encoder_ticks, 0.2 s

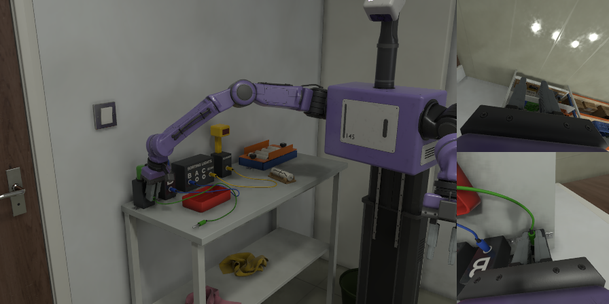R joints 107 30 7 49 -21 -61 92, 608 -549 900, 4 -30 -95, 99 14 0, 13. L joints 161 64 9 113 -67 -68 68, 503 413 1022, 31 9 -95, -29 96 -1, 28. Torso joints 791. Camera 1351 725 1479, -63 -72 -28, -75 66 -1
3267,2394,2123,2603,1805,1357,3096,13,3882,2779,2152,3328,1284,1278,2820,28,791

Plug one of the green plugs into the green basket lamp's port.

3253,2397,2123,2581,1801,1361,3086,0,3874,2770,2159,3329,1285,1280,2826,28,791
